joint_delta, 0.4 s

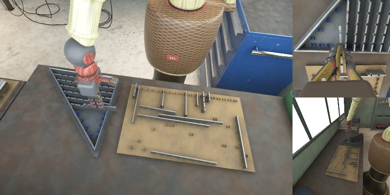R joints 26 29 41 83 1 26 54, 535 -242 98, 0 1 -100, -99 -16 0, 4. Torso joints 388. Camera 856 15 714, -55 -11 -83, -26 97 4

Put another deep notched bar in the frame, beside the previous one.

R529547479447488523520496
